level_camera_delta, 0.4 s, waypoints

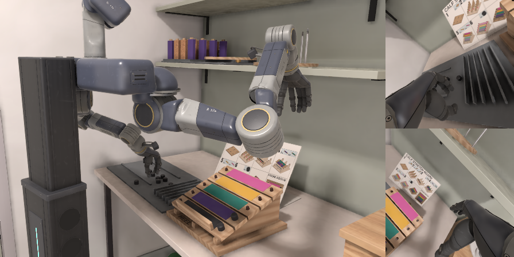R 296 151 981, 0 100 0, 66 0 75, 96, tips 15 -12 123, 21 106 124, 4 106 125, -13 107 122, -28 104 102. L -167 494 1339, 2 100 8, -51 8 -86, 32, tips 15 -24 124, 23 -70 125, 6 -71 125, -10 -40 66, -22 -39 59. Base. Camera 604, 0 21 98, 100 -2 0

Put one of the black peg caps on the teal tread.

R500500500 L413534607491472501501t500500500i500500500m500500500r500500499l500500500 B500500500
